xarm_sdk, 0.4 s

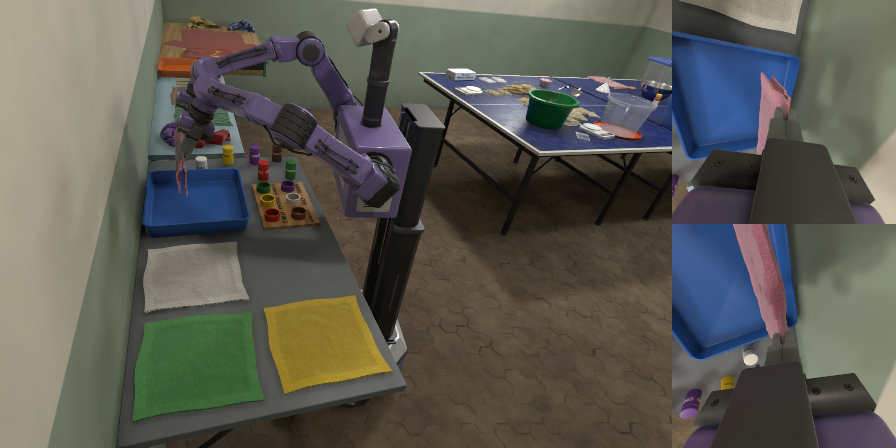R 652 -164 1038, 41 8 -91, 89 16 42, 4. L 616 32 1039, 41 8 -91, 89 16 42, 4. Base. Camera 382 1220 1632, -17 -81 -57, -98 13 11
right.set_servo_cartesian([652.0, -164.2, 1038.3, 155.3, -0.1, 100.3])
right.set_gripper_position(40)
left.set_servo_cartesian([616.1, 31.7, 1039.2, 155.2, -0.2, 100.4])
left.set_gripper_position(39)
base.move(0.0, 0.0, 0.0)

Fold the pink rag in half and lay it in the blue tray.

right.set_servo_cartesian([647.9, -167.0, 1040.6, 155.0, -0.1, 100.5])
right.set_gripper_position(26)
left.set_servo_cartesian([612.9, 29.3, 1041.0, 154.9, -0.2, 100.6])
left.set_gripper_position(0)
base.move(-0.6, 0.0, -0.1)
